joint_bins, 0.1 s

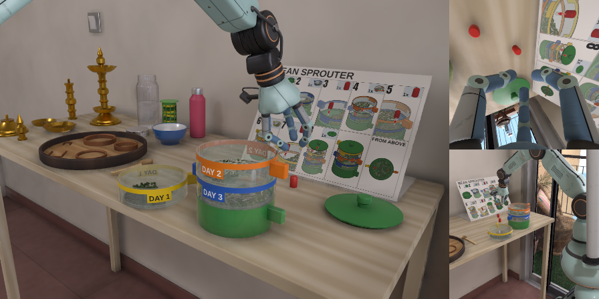R joints 21 39 78 -14 34 41, 617 -289 122, 30 -31 -90, 55 -72 43, 28, tips 0 -22 146, 19 11 146, -19 11 147. Torso joints 279. Base. Camera -176 -416 341, 90 33 -30, 35 -94 2

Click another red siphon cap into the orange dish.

128 138 114 131 137 125 51 128 128 128 128 128 128 128 128 128 128 128 128 128
